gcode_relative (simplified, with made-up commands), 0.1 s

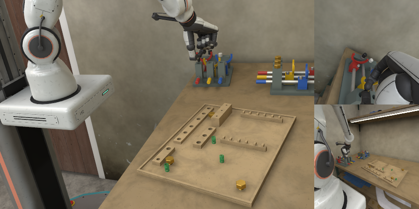R 461 406 112, 2 4 -100, 30 95 4, 0, tips 24 52 155, 26 78 157, 9 64 89, -14 60 80, -31 60 72. Base. Camera 798 -848 541, -36 83 -42, 93 34 -13

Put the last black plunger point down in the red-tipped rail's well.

G91 G1 X0.2 Y0.3 Z-1.3 A0.3 B0.0 C0.0 S0.0
M100 (thumb) 0.3 -2.4 1.2
M100 (index) -0.1 1.5 1.6
M100 (ring) -0.9 1.1 0.0
